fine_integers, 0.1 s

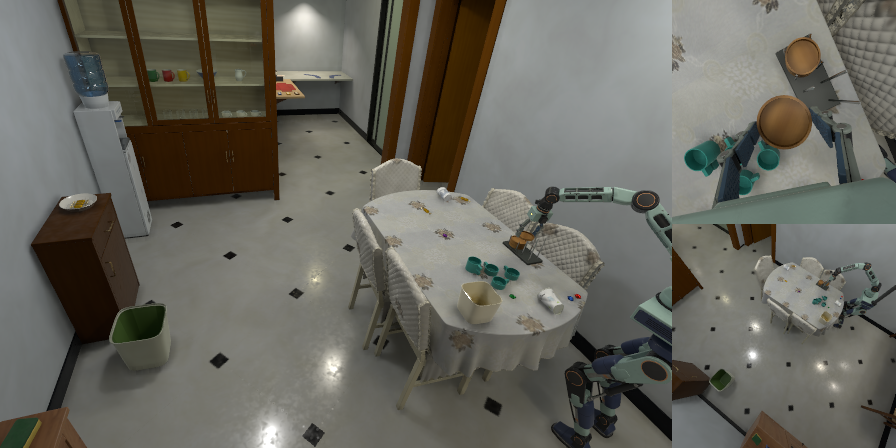R 690 111 965, 19 -7 -98, -37 -93 -1, 87. Base. Camera -237 1845 2031, 73 -41 -55, -45 -89 6
68998,11058,96532,30393,-5809,3046,8692,0,0,0

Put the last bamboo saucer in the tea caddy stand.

72872,5964,97932,30687,-4491,3265,8122,-20,20,-1
